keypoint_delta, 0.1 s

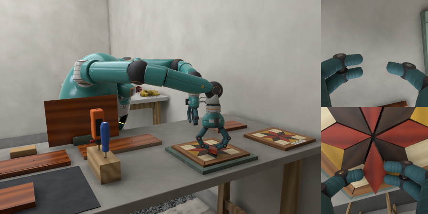R 205 387 989, -1 99 -14, 99 3 11, 29, tips 0 -25 130, 12 21 131, -12 22 131. L 164 370 1300, -1 100 -1, 11 -1 -99, 35, tips 0 27 130, 12 -25 131, -12 -25 131. Base. Camera 432, 0 21 98, 100 1 0

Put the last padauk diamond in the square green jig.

R500505502514499501485499498t500512494i500490495m500490495 L500500500501500496500500505t500501500i500500500m500500500 B500500500
